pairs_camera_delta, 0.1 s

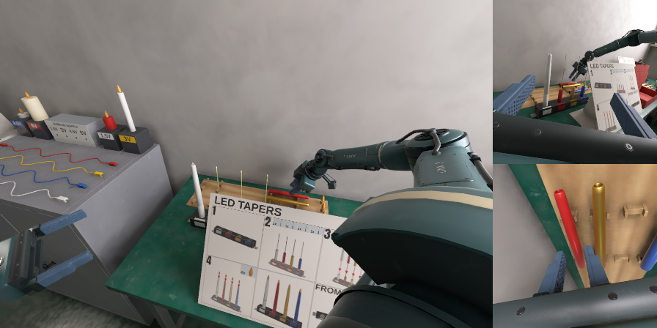R 187 98 819, -36 54 76, -25 73 -64, 28. L -336 144 413, 80 -39 45, 59 49 -63, 110. Base. Head -39 34. Camera 613, 0 -83 -56

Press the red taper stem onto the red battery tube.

R: position x=+0 y=+14 z=+16 rotation rx=-0.5 ry=+0.0 rz=+0.0 | base forward=+0 left=+0 turn_left=+0.0
